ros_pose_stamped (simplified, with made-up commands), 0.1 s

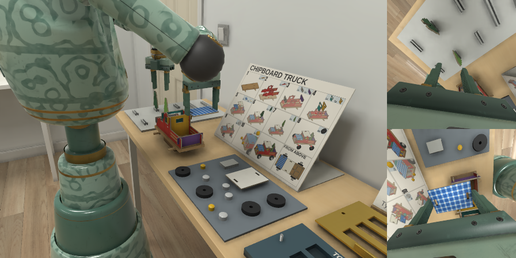R 371 -51 152, 1 -1 -100, -99 -16 0, 91. L 304 273 151, 0 0 -100, 72 -69 0, 47. Base. Camera 79 -873 450, 28 88 -39, 95 -31 0
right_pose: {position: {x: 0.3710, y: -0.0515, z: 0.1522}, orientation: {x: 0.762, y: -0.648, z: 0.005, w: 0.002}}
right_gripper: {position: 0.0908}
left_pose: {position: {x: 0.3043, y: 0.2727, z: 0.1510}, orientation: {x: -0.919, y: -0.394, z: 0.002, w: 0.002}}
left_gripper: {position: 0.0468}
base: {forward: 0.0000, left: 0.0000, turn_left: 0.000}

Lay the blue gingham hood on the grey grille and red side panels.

right_pose: {position: {x: 0.3468, y: 0.0082, z: 0.1574}, orientation: {x: 0.765, y: -0.644, z: 0.005, w: 0.002}}
right_gripper: {position: 0.0810}
left_pose: {position: {x: 0.3029, y: 0.3124, z: 0.1506}, orientation: {x: -0.844, y: -0.537, z: 0.000, w: 0.004}}
left_gripper: {position: 0.0309}
